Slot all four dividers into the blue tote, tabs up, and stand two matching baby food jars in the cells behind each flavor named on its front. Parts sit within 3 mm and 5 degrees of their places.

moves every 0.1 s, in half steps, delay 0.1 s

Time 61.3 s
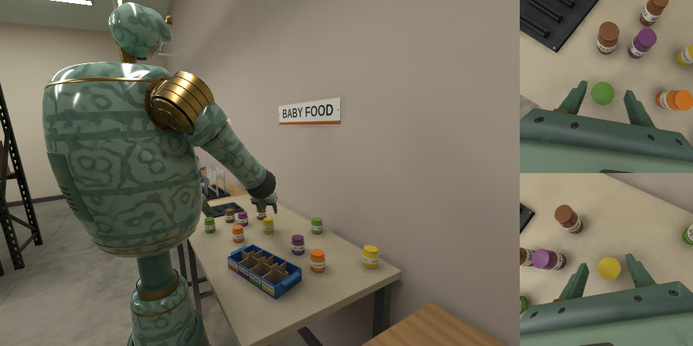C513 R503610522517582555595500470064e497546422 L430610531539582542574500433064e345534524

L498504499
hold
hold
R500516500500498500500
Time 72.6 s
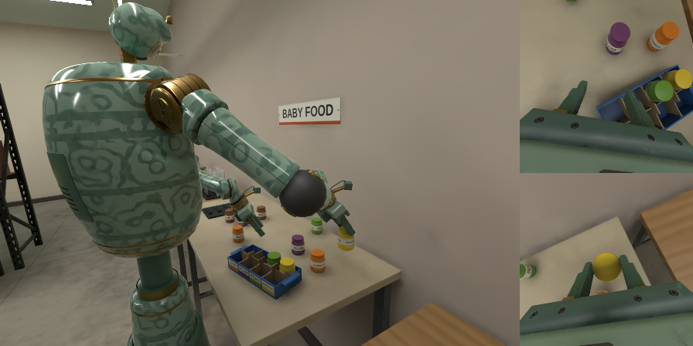C513 R566595437556582513525499403046e518536361 L495608475555584505511499401065e405546507

R396500468500516500500 L465500601502478501500e454490540
R396502468502514501500 L464502603502478501500
R396502468499514502500 L465500601500476500500
R395500470499516502500 L464500603501476498500
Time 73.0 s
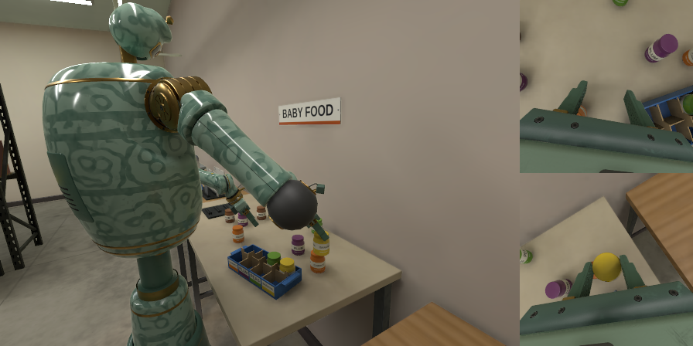C513 R543595429557582508514499401046e513539354 L487608498552584515529499404065e395544516

R396502468500516500500 L465500601501476498500
R396504468500516500500 L464500603501476498500
R398504470499516502500 L464498603501476498500
R404506472499514502500 L465500601501476498500
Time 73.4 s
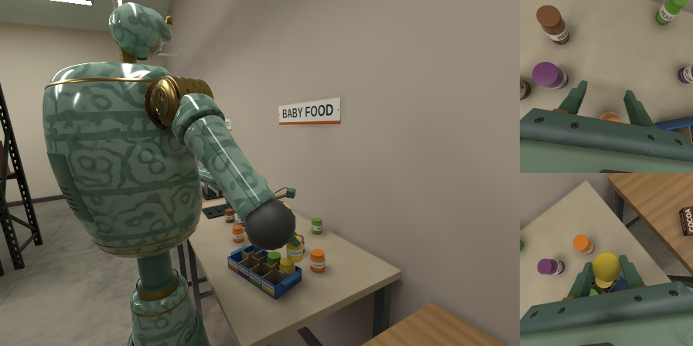C513 R521595423558582501503500400046e502547351 L479608521549584524546499411065e385541522

R427516478500510500500 L465502598503478497500
R456524487500506500500 L467506592503478497500
R480518493 L475510573501482498500
L483514548501488498500
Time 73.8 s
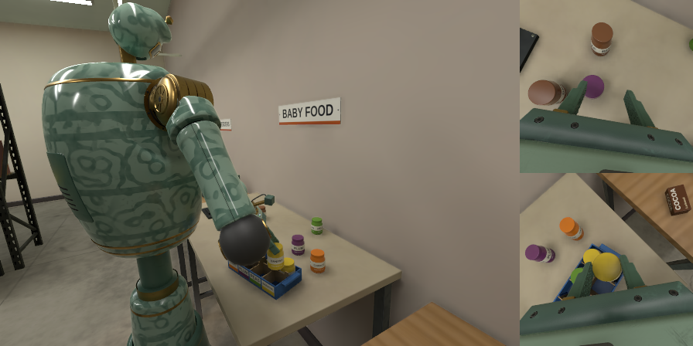C513 R507599419558582498497499400046e491553349 L471609542546582533560499420065e379538526

L491510524
hold
hold
hold
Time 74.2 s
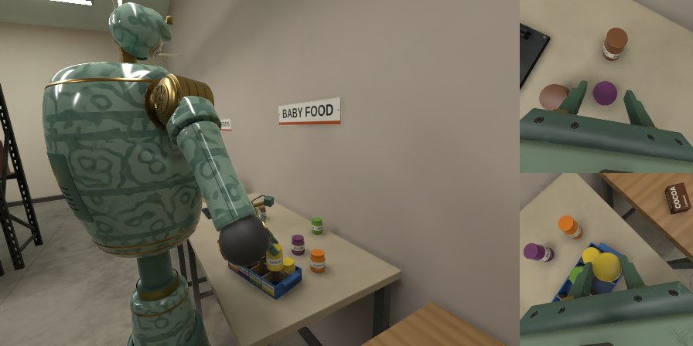C513 R507599419557582498497499400046e490553349 L470611547545582535563499422065e378537526

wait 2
R498522499 L501508498
R498546499 L503516500502500501500
R500552500 L503520500
R498552499 L503518500
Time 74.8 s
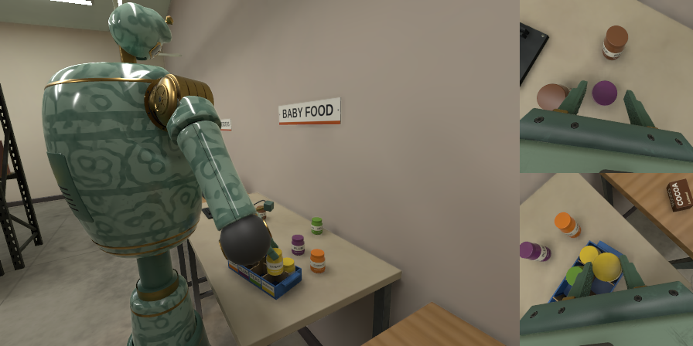C513 R507604418558582497496499400046e491553350 L470613547545582536563499422065e379538526

R498548499500500500500 L503518500
R497544500 L500516500
R497536500 L498512499
R500524500 L500508500
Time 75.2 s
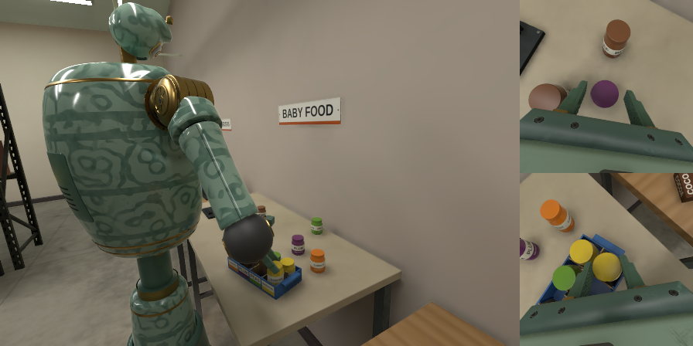C513 R507615418558582497496499400046e492554352 L471617547545582536563500422065e381540524

R500512500 L500506500
L498504499
hold
hold
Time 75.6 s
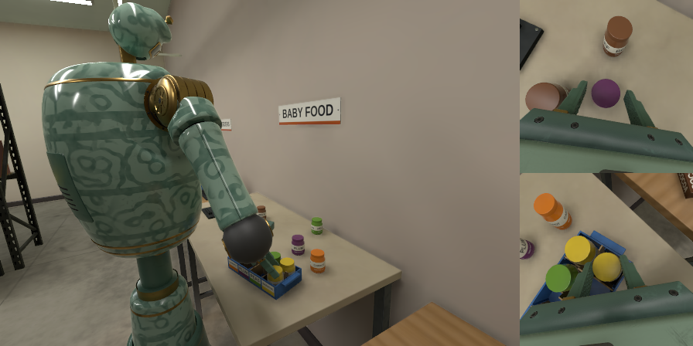C513 R507618418558581497496499400046e491554352 L471619546545582536563500422065e382540523

R500504500500500503510 L502500501500500500460
R500504500500500503504 L502500501500500500460
L501498498500500500460
L500498500500500500490
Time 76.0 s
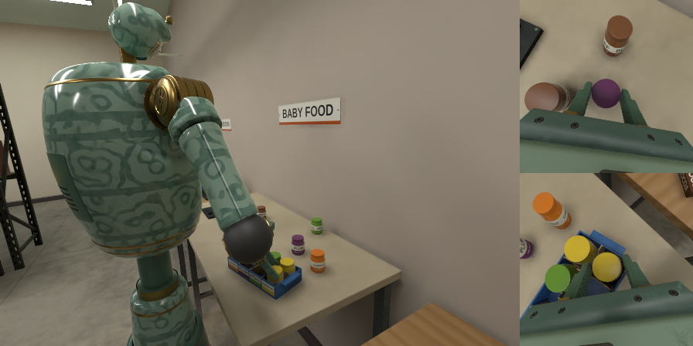C513 R507619418557582497496499400050e492554352 L471619547545582536563500422046e382540523

R498494499 L500494500500500500490
R500472500500498500500 L500472497500502500490
R506452502500494500500 L502446491500508500500
R530444517499482502500 L509426471500516500500
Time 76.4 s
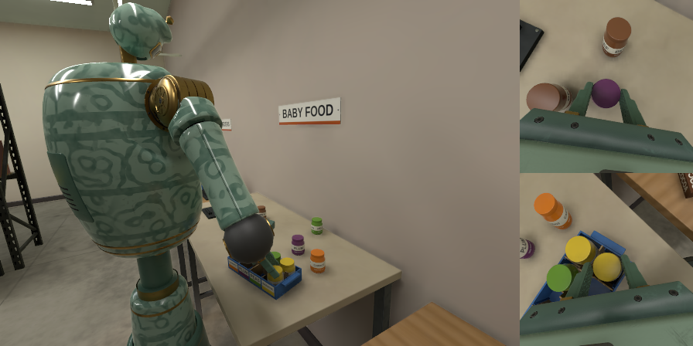C513 R507616419557582498497499400050e492554352 L471616546545582536562500422046e381539524

R556448536500470503514 L518420444500520500500
R575464547500464503500 L523436420500522500500
R584482552500462503500 L528456404500524500500
R586492553502462501500 L530472395498524499500
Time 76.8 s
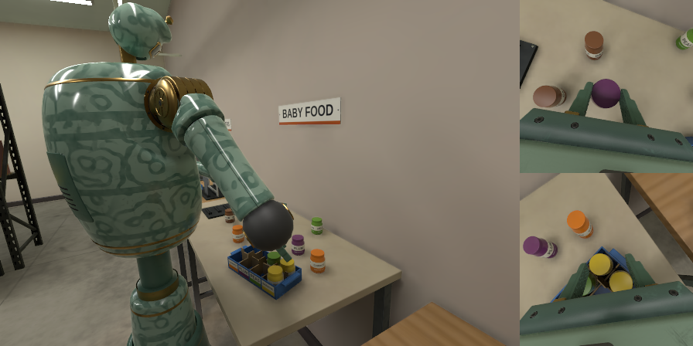C513 R518606426555583508517499401064e503546352 L474601535549582529551500414046e378534529

R584498552500462500500 L528484391498524499500
R584506552501464498500 L528492388500526500500
R578514550503466497500 L530496389500524500500
R559524536503470497500 L530498389500524500500
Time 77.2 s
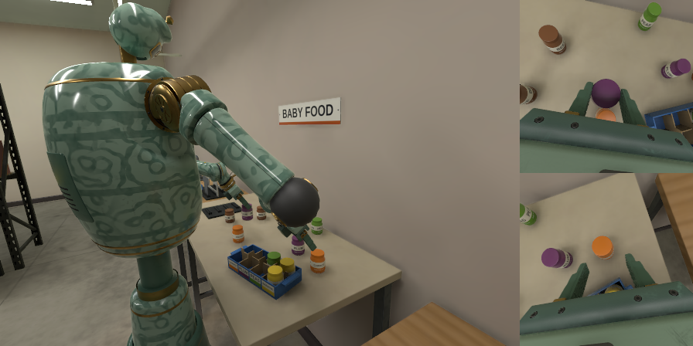C513 R537606437550583523543499410064e515538356 L480597511554582519534500406046e384537526

R535530521503478497500 L528500388498524499500e542524465
R514520509 L527498390498524499500e542524462
L527498390500524500500
L526498391500524500500
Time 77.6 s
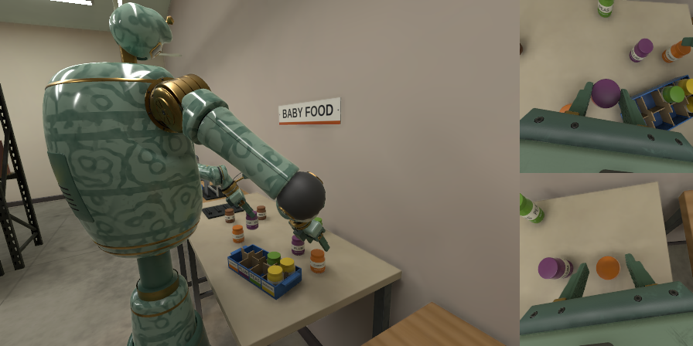C513 R546611443547582532557499418064e517537359 L487597487557582509516500401046e394542518

R500500500 L527498390498524499500
L527498392498524499500
L525500398500522500500
L517508423500516500500
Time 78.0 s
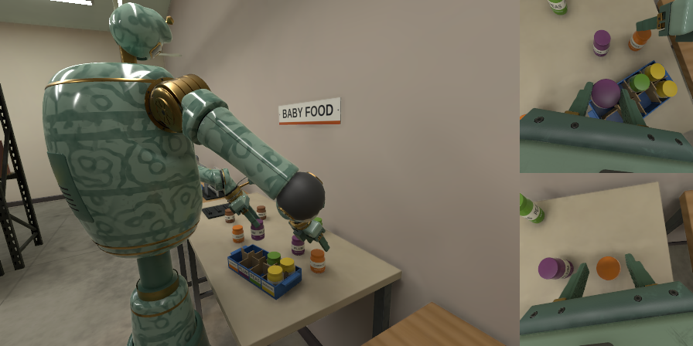C513 R546611443547582532557499418064e517537359 L493597463558582498498500400046e405544509

L511512452498510499500
L504508480498506499500
hold
hold
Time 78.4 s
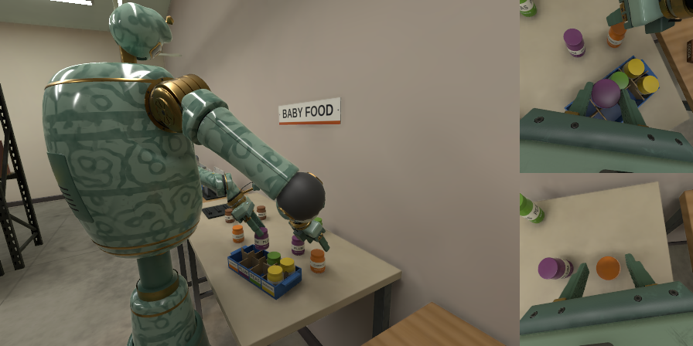C513 R546611443547582532557499418064e517537359 L496599451558581493489499401046e411545502

hold
R498510499500498500500 L500522500
R497518500 L500544500
R497522500500500503500 L500550500
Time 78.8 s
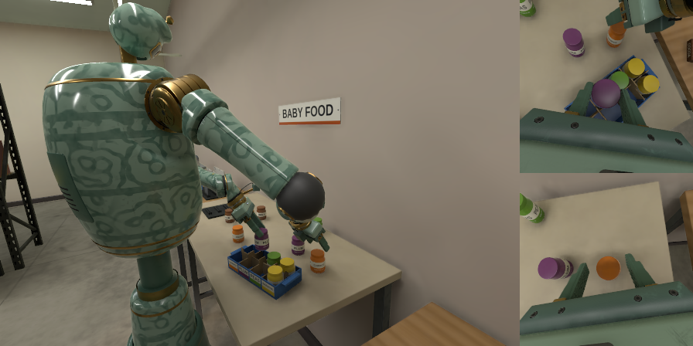C513 R546612443547582532558499418064e517537359 L496601451557582493489499401046e411545502

R497520500 L499548502
R497518500500500500500 L499546502
R497516500 L497542500
R500512500 L498534499
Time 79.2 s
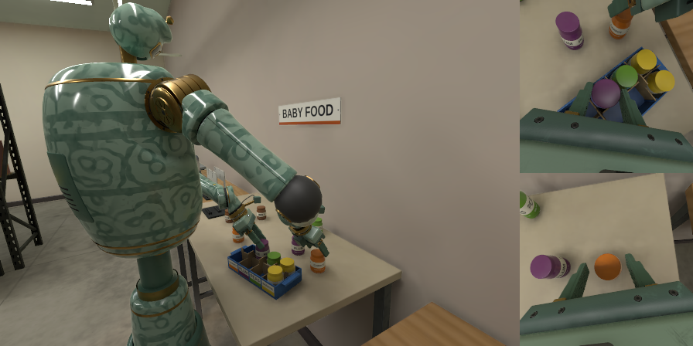C513 R545617443546583532558499418064e516539361 L497612451558581493489499401046e410548498

R499510502 L498526499
R498506499 L497514500
R498504499
hold
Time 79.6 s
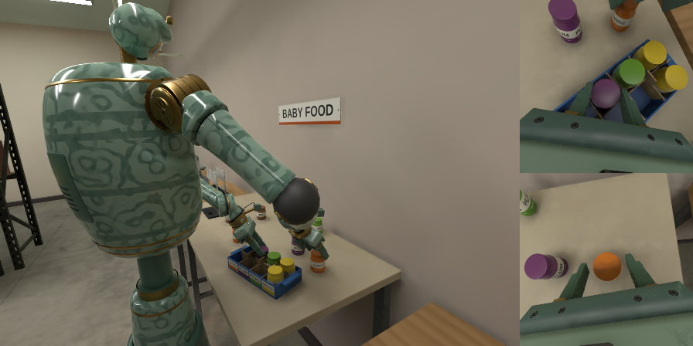C513 R545619443546583532558499418064e515540362 L497618451558581493489499401046e410549496

hold
R500498500500500500460 L500500500502500501510
R500498500500500500460 L500500500502500501504
R500500500500500500460
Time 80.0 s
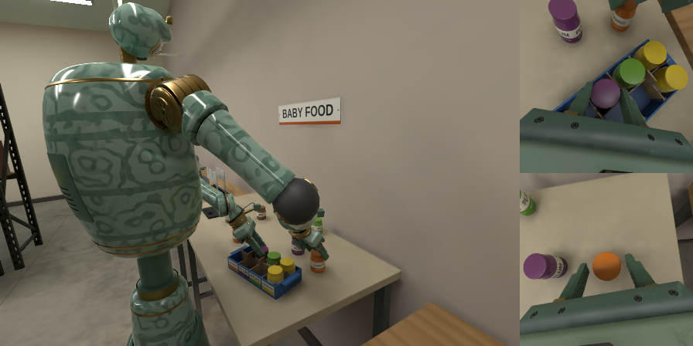C513 R545619443546583532558499418052e515540362 L496618451557582493489500401056e410549496

R500500500500500500490
R497496500500498500490 L500496500
R497474500500494500490 L499476502500498500500
R495448503500490500500 L495458509500496500500
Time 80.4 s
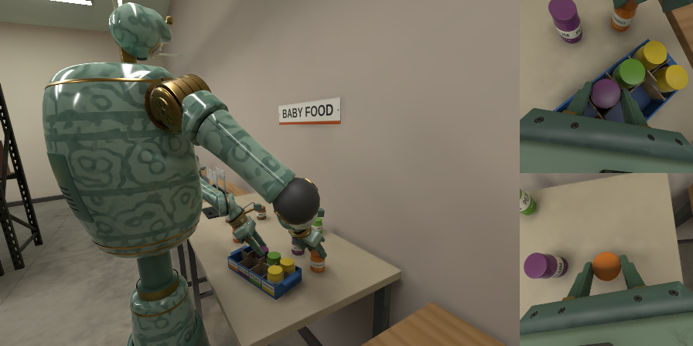C513 R545618443546583533559499419046e515540362 L497617451557582494489500401050e410549496

R481430507500478500500 L479458537500490500500
R463420513500468500500 L465468567499482502515e453500544
R441428521500464500500 L455480585499478502500
R426442527501464498500 L450490591502476501500
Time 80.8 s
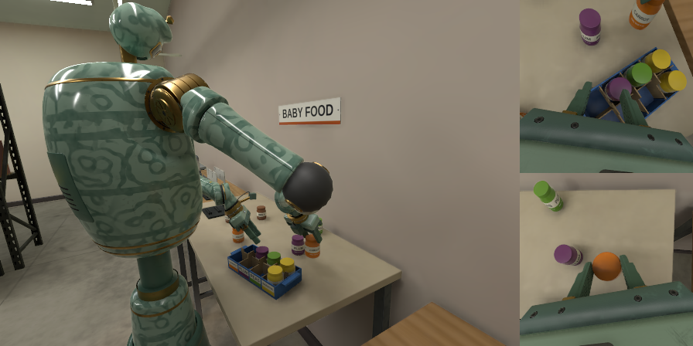C513 R539603445539583540573499431046e520532357 L491609461557582499499499400063e405548503

R414460528503464500500 L450496591502476501500
R408474530502464501500 L451498590500476500500
R403486531500464500500 L450500591500476500500
R403492531500464500500 L451502590500476500500
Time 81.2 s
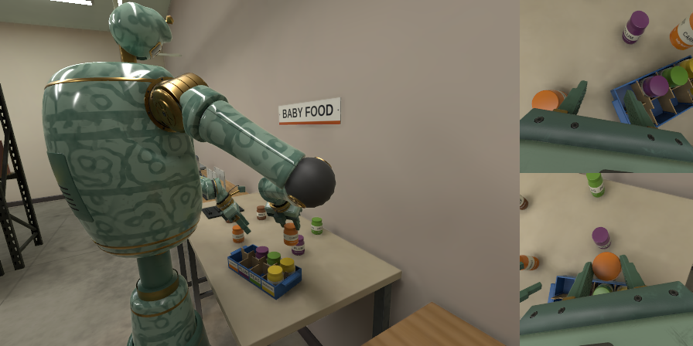C513 R520596452527582550589499454046e521530356 L480608481556582509517499401065e391547513

R403498529502464501500 L453504588501478498500
R403500529502464501500 L455506582501480498500
R405500530500464500500 L467510561501484498500
R412504528500466500500 L477514540500488500500
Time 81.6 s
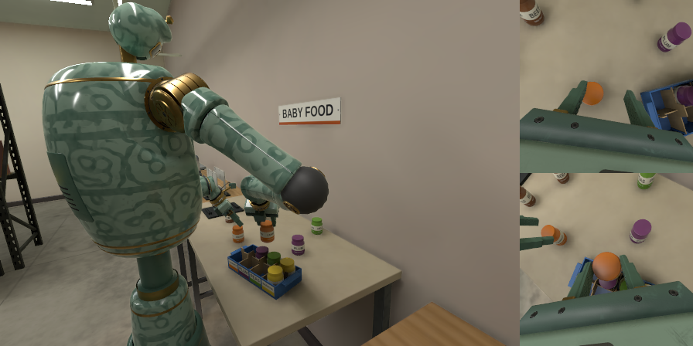C513 R499595458512582555598500480046e519535362 L470609500555582518533499406065e378545520

R435514519500476503500 L488510521
R460520511500486503500
R482514503500492500500
hold
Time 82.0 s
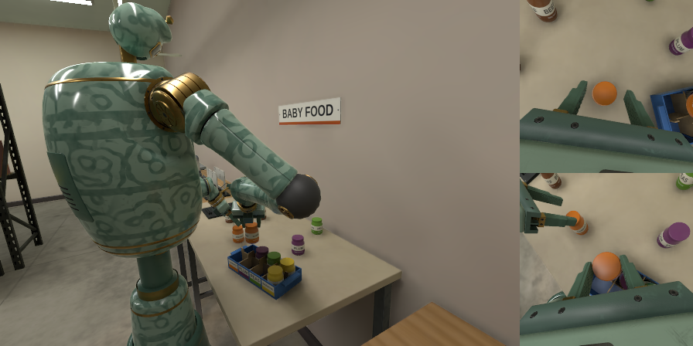C513 R486599462502583556600500496046e517540368 L468611504554582520536499407065e375544521

hold
hold
R497522500 L501508498
R496544502 L501518498
R497550500 L501520498501500498500
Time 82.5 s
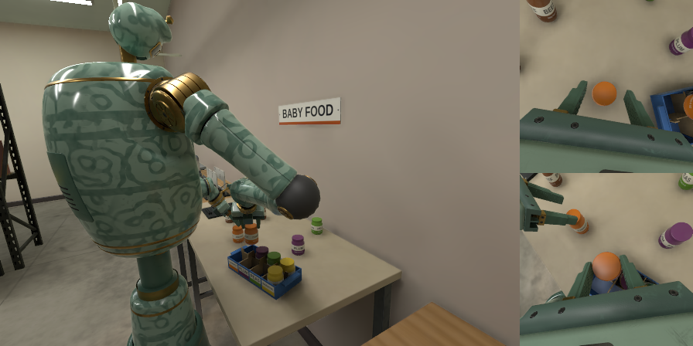C513 R486601462502583556600500497046e517541368 L468612504554582520536499407065e375544520

R498548499 L501520498
R498546499e482520500 L501518498
R498542499 L500516500
R501534498 L500512500
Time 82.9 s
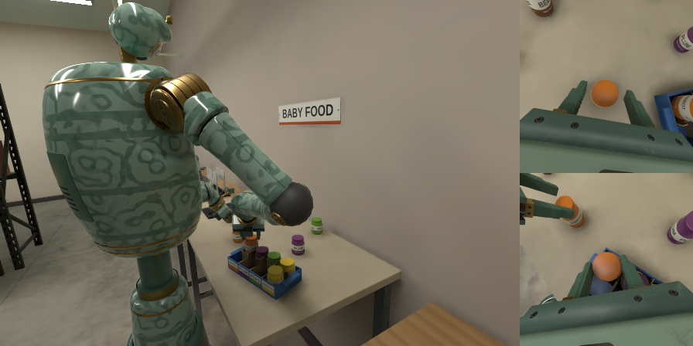C513 R485612462502583556600500497046e513545369 L469616504554581521536499407065e376546519

R498526499 L500508500
R500514500 L498506499
L498504499
hold
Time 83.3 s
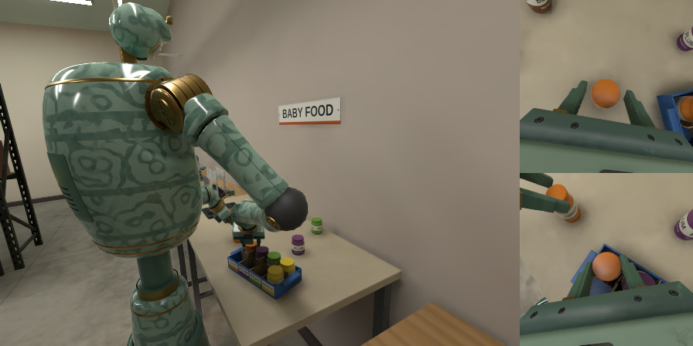C513 R485618462502583556600500497046e511547370 L468618504554581521536499407065e376547518

L500500500
R500498500500500500510 L500500500502500501460
R500498500500500500504 L500500500500500500460
L500498500500498500460
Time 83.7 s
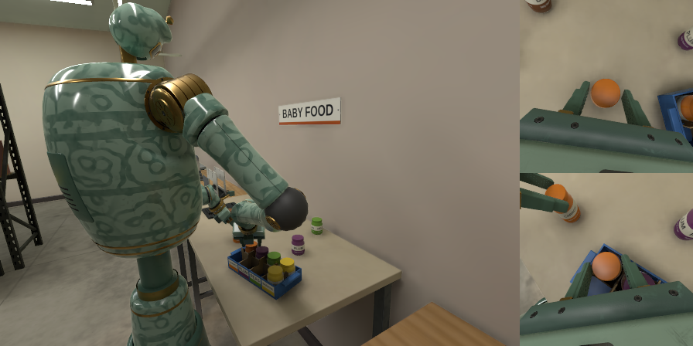C513 R485618462502583556600500497052e511547370 L469619504554581521536500407046e377547518

L500498500500498500490
R500496500 L501496498500502500490
R501476498500504500500 L500478497500506500490
R510456501500508500500 L501456493500512500500
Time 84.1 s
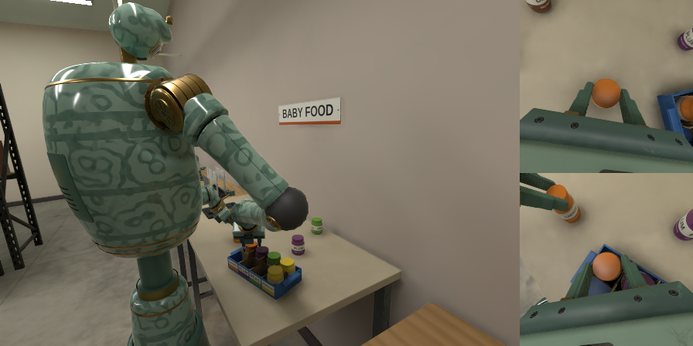C513 R486617462502583556600500496050e511547370 L469618504554582521536500407046e377547518

R541456511497518500500 L504448477500524500500
R574470517497528500514 L505450463500532500500
R590482520497534500500 L508458450500534500500
R597490521497538500500 L510466441500534500500
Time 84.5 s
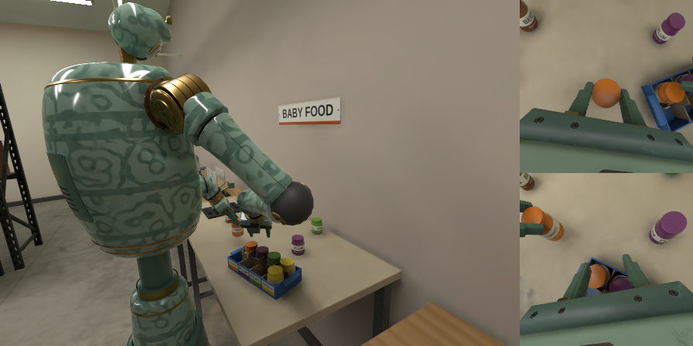C513 R497609465511583554598500480064e514544370 L469607498557581510518500402046e376541523

R597496521498538499500 L510474435500536500500
R596500520501536498500 L508480434500536500500
R594502521501536498500 L508482434498536499500
R590504520501534498500 L508484434498534499500
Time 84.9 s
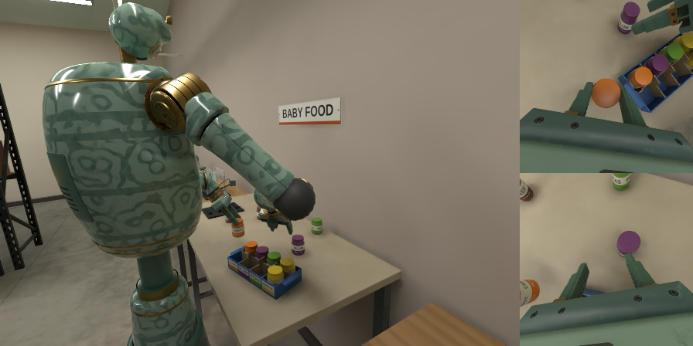C513 R518609470526584549588500453064e516543374 L472602483558582495491501400046e381538525

R571508515503528497500 L508488434500536500500
R546512510503520497500 L508488431499536502500
R523508504 L507488433499534502500
L505488434500534500500
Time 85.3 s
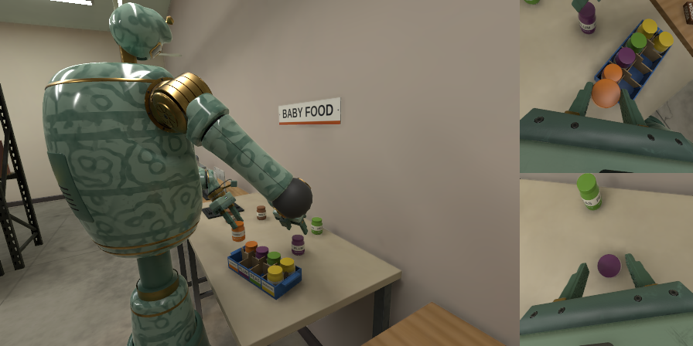C513 R532611473535583544578500438064e515544379 L473600468554582479464500407046e390535526

R500500500 L507488433500536500500e543490489
L505490434500534500500e544490487
L504498449498526499500e539490488
L501506467500518500500
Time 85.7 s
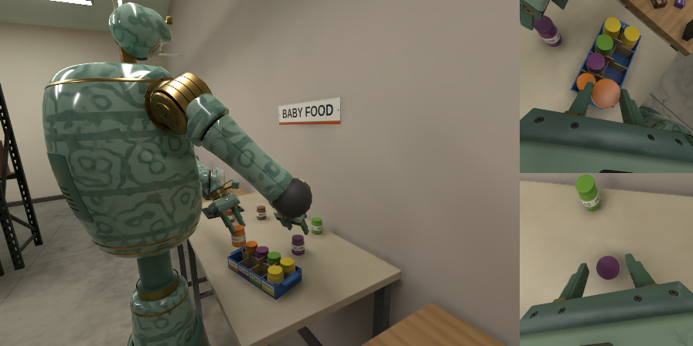C513 R532611473536582544578499438064e515545380 L475598454547582466442500419046e400532523

L501504483
L499502494500502500500
hold
hold
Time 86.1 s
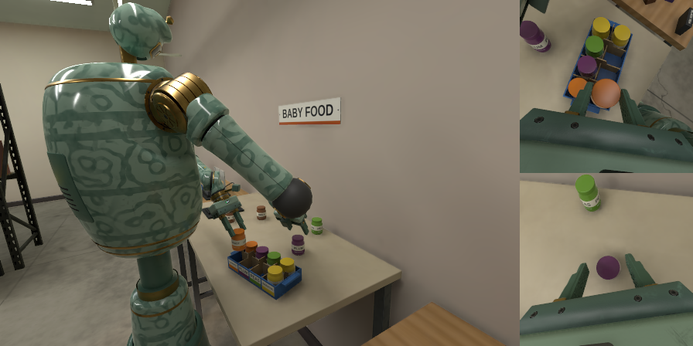C513 R532611473536582544578499438064e515545380 L475599451545582464437500423046e404532522

R498508499 L499522502
R498518499500502500500 L500544500
R497520500 L500550500
R499520502 L499548502
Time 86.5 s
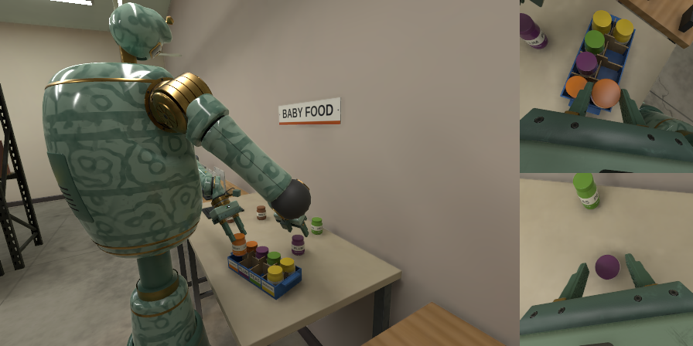C513 R532614473536583544578499437064e515545380 L475605451545582464437500423046e404534520

R499518502 L499546502
R497516500 L498542499
R498512499 L498534499
R500508500 L497526500
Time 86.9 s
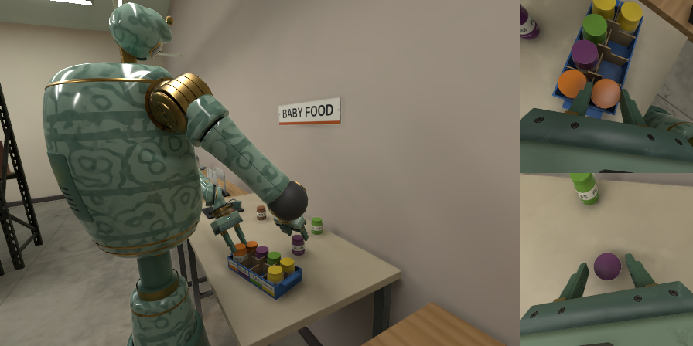C513 R532618473536582544578499437064e513547381 L475615451545582464437500423046e404538516

R500506500 L499514502
R500504500
hold
hold
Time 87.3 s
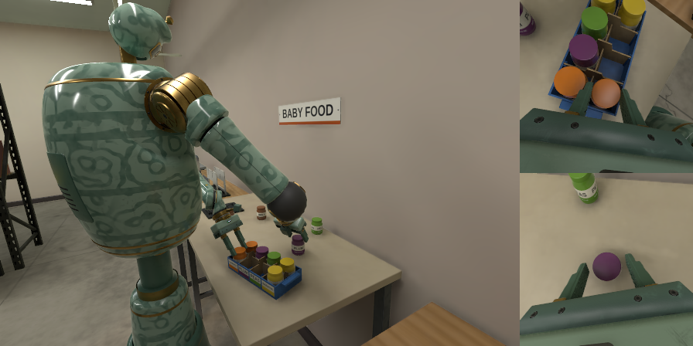C513 R532619473536582544578499437064e513547382 L475618451545582464437500422046e404540515

hold
R500500500500500500460 L500502500500500500510
R500500500500500500460 L500502500500500500504
R500500500500500500460
R500500500500500500490
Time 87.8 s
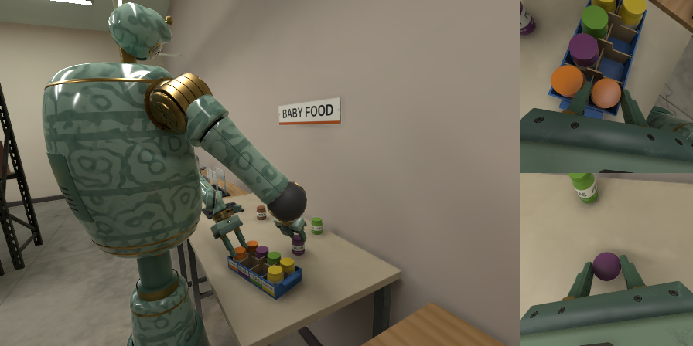C513 R532619473536582544578499437046e513547382 L475618451545582464437500423050e404540515

R498486499500498500490 L500488500
R496460499500494500490 L500470500
R488434493500486500500e522476471 L492456509500496500500
R473416483500476500500 L476448522500490500500
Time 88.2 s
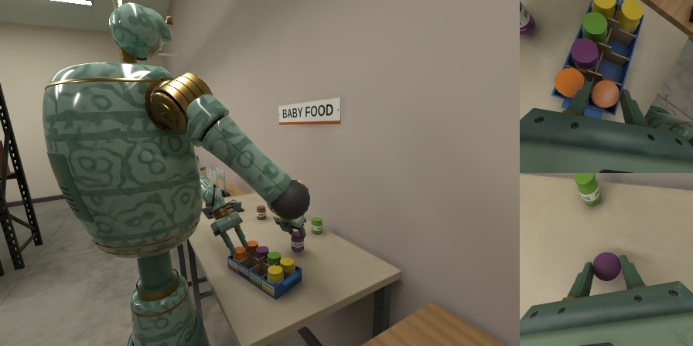C513 R531613473534583545580499440045e514546381 L475614451545582464437500422050e404539516

R452418470500470500500 L465448533500484500515
R431434455500468500500 L460454539500482500500
R418456445500468500500 L463466535500486500500
R412474440502468501500 L473478527500490500500
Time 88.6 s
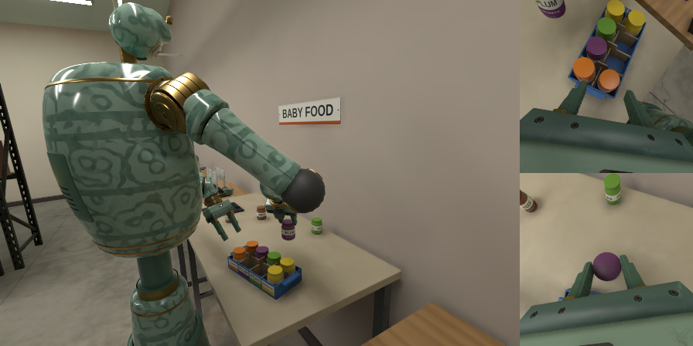C513 R520598465524582551591499459045e520538369 L467604459549582469446500416065e394535524

R408488436500466503500 L484488516500494500500
R406496435499466502500
R408502436500468500500
R408504436502470501500 L500500500
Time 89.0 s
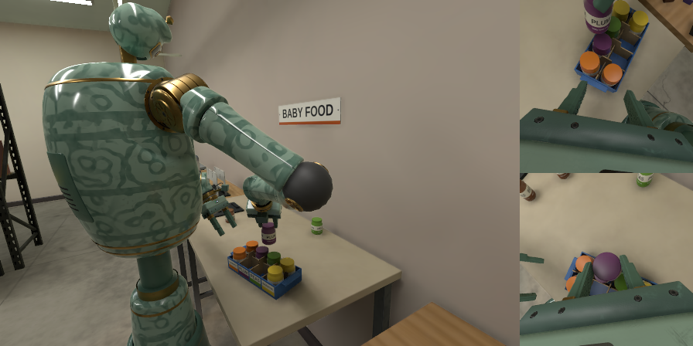C513 R500595451510583555598499483045e520532357 L465601462550582471450500414065e388534527

R424510447500474503500
R449520465499482502500
R473520483500490500500
R490510494500496500500
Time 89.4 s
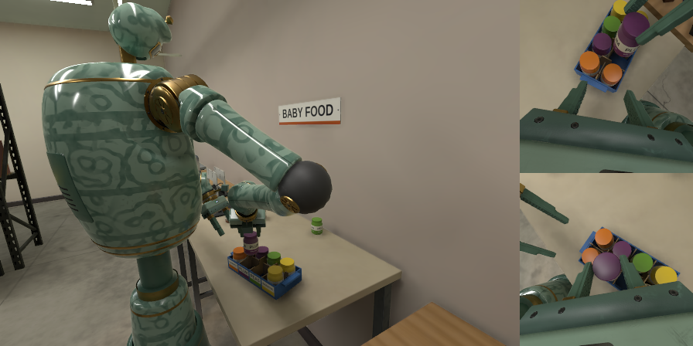C513 R486598441500582557600500499045e518530350 L465601462550582471449500414065e389534527

hold
hold
R500522500
R500544503
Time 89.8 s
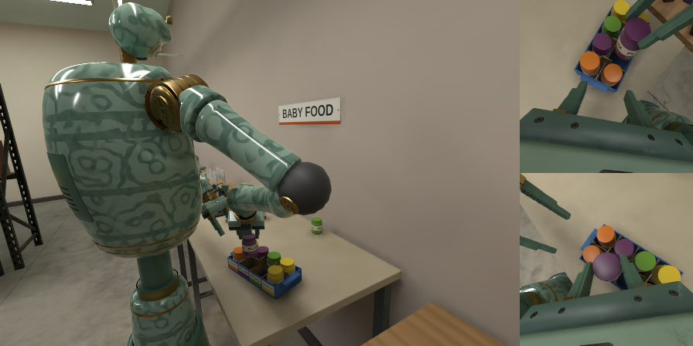C513 R485600441500582557600500500045e517530350 L465601462550582471449500414065e389534527

R499550502
R498550499
R498548499
R500544500
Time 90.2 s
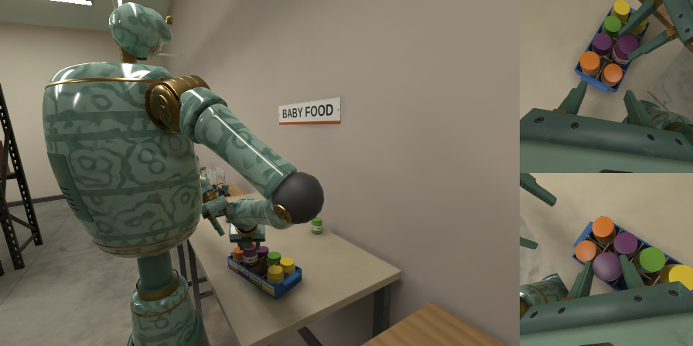C513 R485611441500582557600500500045e515535351 L465601462550582471449500414065e389534526

R500536500
R498526499
R498514499
hold
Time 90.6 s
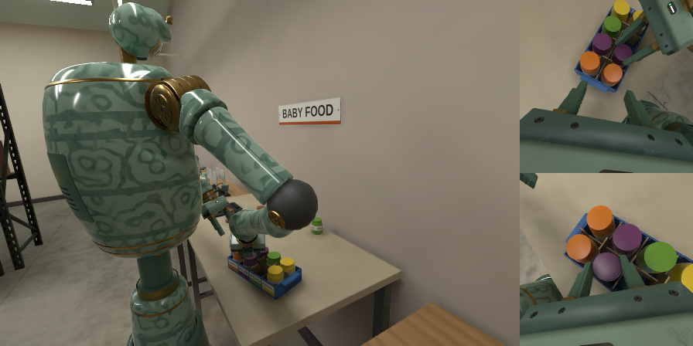C513 R485618441500582557600500500046e512539353 L465601462550582471449500414065e389534526

hold
hold
R501502498499500502510
R501502498500500500504
R500500500500500500500
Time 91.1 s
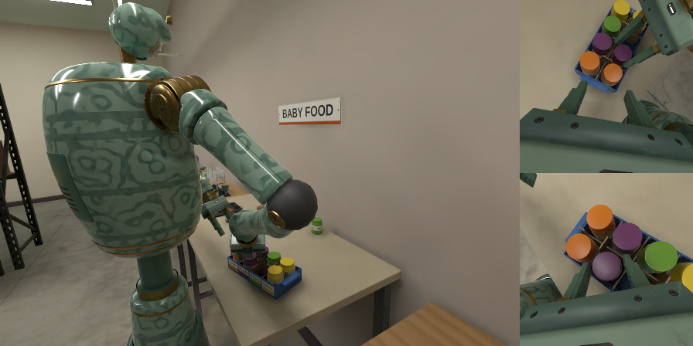C513 R485618441500582557600500500053e512539353 L465601462550582471449500414065e389534526

hold
R502486501
R503462500500502500500e505486488
R522446492496512502500
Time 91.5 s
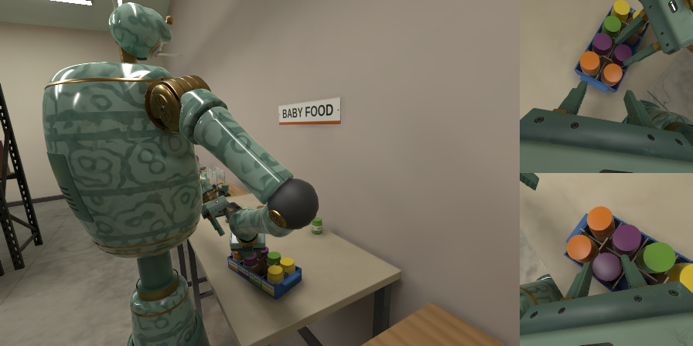C513 R485616441500583556600500500050e513538353 L465601462550582471449500414065e389534526

R555448484493524502500
R583460478492530504515
R599474475492532504500
R603486474493534502500
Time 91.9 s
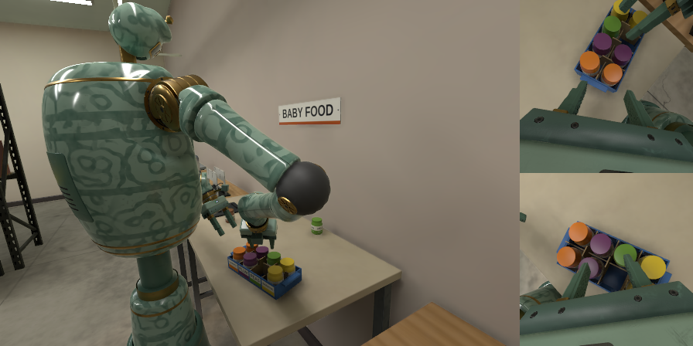C513 R499606438508585551598502482065e517530349 L465601462550582471449500414065e389534526

R604492472493534502500
R607496472493534499500
R607498472493536499500
R605498471496536499500
